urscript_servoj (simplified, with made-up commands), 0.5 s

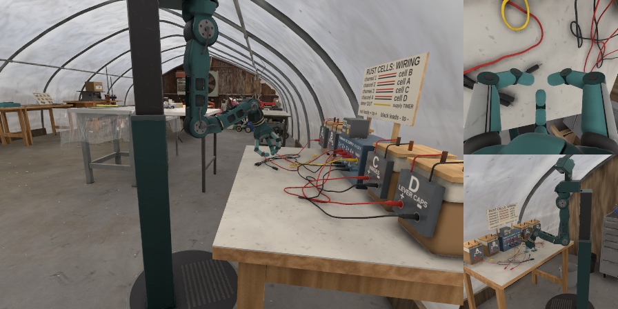R joints -10 -10 124 -2 -80 126, 397 -26 66, 20 -51 -83, -62 -72 30, 25, tips 0 -21 137, 18 11 136, -18 10 137. Torso joints 710. Base. Camera -106 -926 327, 31 92 -25, 95 -32 2
servoj([-0.1819, -0.1686, 2.1672, -0.0316, -1.4038, 2.2064])
rq_move(211)
set_thumb([0.000, -0.021, 0.137])
set_index([0.018, 0.011, 0.136])
set_middle([-0.018, 0.010, 0.137])
set_torso([0.710])
set_base([0.000, 0.000, 0.0000])

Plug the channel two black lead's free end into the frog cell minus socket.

servoj([-0.2966, -0.1680, 2.0732, -0.1074, -1.3056, 2.3882])
rq_move(212)
set_thumb([0.000, -0.021, 0.136])
set_index([0.019, 0.010, 0.137])
set_middle([-0.018, 0.011, 0.137])
set_base([0.000, 0.000, -0.0001])
